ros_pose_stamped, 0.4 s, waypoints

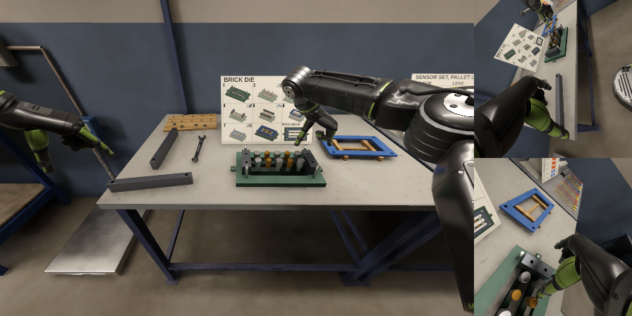R 588 -262 127, -1 0 -100, 1 -100 0, 68, tips 15 -11 123, 15 101 125, 6 44 74, -10 40 66, -22 40 59. L 408 361 197, 0 0 -100, -51 86 0, 69, tips 15 10 123, 15 -103 124, 6 -44 74, -10 -40 66, -21 -39 60. Base. Camera 108 1 441, 78 0 -62, 0 -100 0
right_pose: {position: {x: 0.5884, y: -0.2622, z: 0.1272}, orientation: {x: 1.000, y: 0.003, z: -0.005, w: 0.001}}
right_gripper: {position: 0.0683}
right_thumb: {thumb_x: 0.0149, thumb_y: -0.0108, thumb_z: 0.1234}
right_index: {index_x: 0.0149, index_y: 0.1013, index_z: 0.1251}
right_middle: {middle_x: 0.0064, middle_y: 0.0437, middle_z: 0.0743}
right_ring: {ring_x: -0.0097, ring_y: 0.0403, ring_z: 0.0661}
right_little: {little_x: -0.0218, little_y: 0.0396, little_z: 0.0590}
left_pose: {position: {x: 0.4084, y: 0.3615, z: 0.1975}, orientation: {x: -0.262, y: 0.965, z: -0.002, w: 0.001}}
left_gripper: {position: 0.0686}
left_thumb: {thumb_x: 0.0154, thumb_y: 0.0102, thumb_z: 0.1234}
left_index: {index_x: 0.0155, index_y: -0.1032, index_z: 0.1243}
left_middle: {middle_x: 0.0060, middle_y: -0.0436, middle_z: 0.0744}
left_ring: {ring_x: -0.0099, ring_y: -0.0401, ring_z: 0.0659}
left_little: {little_x: -0.0210, little_y: -0.0392, little_z: 0.0596}
base: {forward: 0.0000, left: 0.0000, turn_left: 0.000}

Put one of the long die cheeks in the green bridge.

right_pose: {position: {x: 0.5755, y: -0.1638, z: 0.1292}, orientation: {x: 0.989, y: 0.145, z: 0.014, w: -0.023}}
right_gripper: {position: 0.0405}
right_thumb: {thumb_x: 0.0150, thumb_y: 0.0108, thumb_z: 0.1244}
right_index: {index_x: 0.0149, index_y: 0.0832, index_z: 0.1252}
right_middle: {middle_x: 0.0065, middle_y: 0.0435, middle_z: 0.0747}
right_ring: {ring_x: -0.0098, ring_y: 0.0406, ring_z: 0.0656}
right_little: {little_x: -0.0217, little_y: 0.0396, little_z: 0.0591}
left_pose: {position: {x: 0.4429, y: 0.3567, z: 0.1730}, orientation: {x: -0.369, y: 0.929, z: -0.029, w: -0.021}}
left_gripper: {position: 0.0371}
left_thumb: {thumb_x: 0.0145, thumb_y: -0.0115, thumb_z: 0.1250}
left_index: {index_x: 0.0145, index_y: -0.0786, index_z: 0.1257}
left_middle: {middle_x: 0.0061, middle_y: -0.0436, middle_z: 0.0743}
left_ring: {ring_x: -0.0099, ring_y: -0.0400, ring_z: 0.0657}
left_little: {little_x: -0.0216, little_y: -0.0393, little_z: 0.0591}
base: {forward: -0.0001, left: 0.0000, turn_left: 0.000}
